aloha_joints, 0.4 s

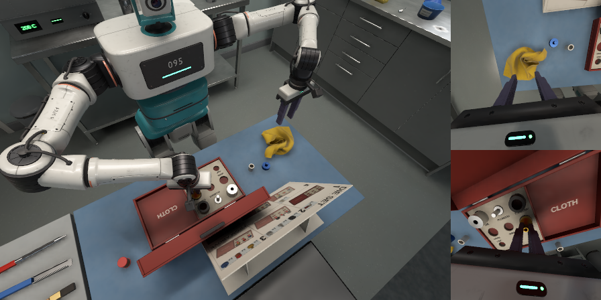R joints 96 34 -110 104 -79 71 -81, 400 -115 67, -15 9 -98, -55 -84 0, 13. L joints 120 72 -117 121 -82 87 -134, 372 328 166, 0 0 -100, 0 -100 0, 49. Torso joints 365. Base. Camera 697 -199 783, -45 32 -83, 56 83 2
[2.095, 1.263, -2.040, 2.113, -1.423, 1.521, -2.334, 0.39, 1.675, 0.595, -1.917, 1.818, -1.375, 1.242, -1.410, 0.10, 0.365, 0.000, 0.000, 0.000]

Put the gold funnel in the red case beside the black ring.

[2.095, 1.264, -2.040, 2.113, -1.423, 1.521, -2.334, 0.39, 1.658, 0.588, -1.924, 1.811, -1.390, 1.228, -1.409, 0.00, 0.365, 0.000, 0.000, 0.000]
